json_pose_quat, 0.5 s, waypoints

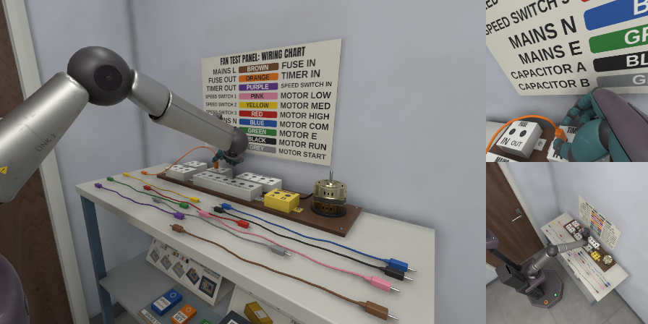R 749 57 85, 4 82 -57, 100 -1 6, 13, tips 17 27 124, 16 66 125, 7 44 67, -10 40 59, -22 40 54. Base. Camera 107 -543 302, 77 59 -25, 60 -80 0
{"arm": {"position": [0.749, 0.057, 0.085], "rotation": [0.304, -0.620, -0.635, -0.346], "gripper": 0.013, "thumb": [0.017, 0.027, 0.124], "index": [0.016, 0.066, 0.125], "middle": [0.007, 0.044, 0.067], "ring": [-0.010, 0.040, 0.059], "little": [-0.022, 0.040, 0.054]}, "base": [0.000, 0.000, 0.000]}

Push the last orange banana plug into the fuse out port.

{"arm": {"position": [0.639, 0.082, 0.121], "rotation": [0.293, -0.634, -0.636, -0.328], "gripper": 0.012, "thumb": [0.016, 0.028, 0.125], "index": [0.016, 0.067, 0.126], "middle": [0.007, 0.044, 0.071], "ring": [-0.010, 0.040, 0.063], "little": [-0.021, 0.039, 0.060]}}
